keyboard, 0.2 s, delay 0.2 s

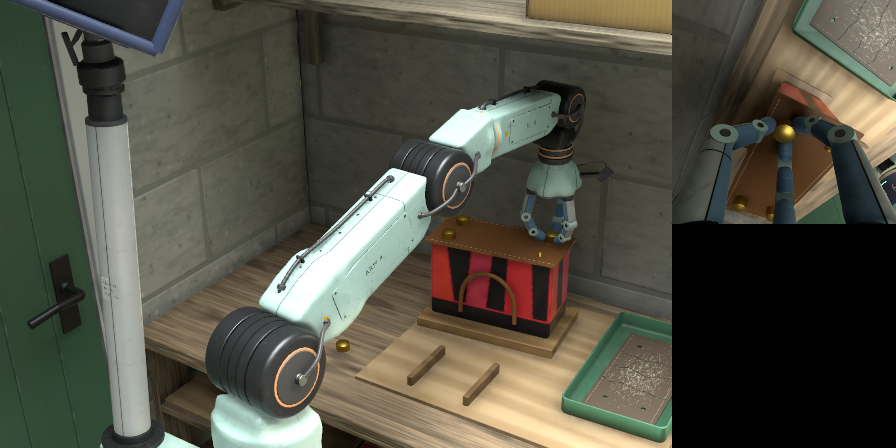R 357 788 1549, 2 100 3, -55 4 -84, 21, tips 0 -19 146, 16 9 146, -15 10 146. Base. Camera 990, -2 44 90, 100 5 0

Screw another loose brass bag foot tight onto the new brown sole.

> r3 q1 x14 thumb 0 -8 3 index 7 4 4 middle -7 6 5
